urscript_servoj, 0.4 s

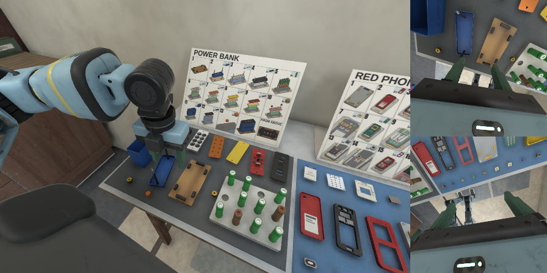R joints 138 70 -79 127 -68 108 -118, 371 -313 228, 0 1 -100, 0 -100 -1, 110. L joints 124 60 -85 128 96 -95 81, 403 252 117, 0 0 -100, 21 -98 0, 61. Torso joints 354. Base. Head 28 43. Camera 205 39 458, 64 34 -68, 47 -88 0
servoj([2.4153, 1.2156, -1.3769, 2.2145, -1.1793, 1.8778, -2.0679]) # right
rq_move(0) # right
servoj([2.1604, 1.0481, -1.4827, 2.2389, 1.6771, -1.6632, 1.4073]) # left
rq_move(115) # left
set_torso([0.354])
set_base([0.000, 0.000, 0.0000])
set_head([0.4900, 0.7517])

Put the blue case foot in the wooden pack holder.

servoj([2.4153, 1.2130, -1.3772, 2.2134, -1.1806, 1.8806, -2.0663]) # right
servoj([2.0143, 1.1664, -1.5421, 2.1609, 1.5065, -1.5479, 1.2854]) # left
set_base([0.000, 0.000, 0.0001])
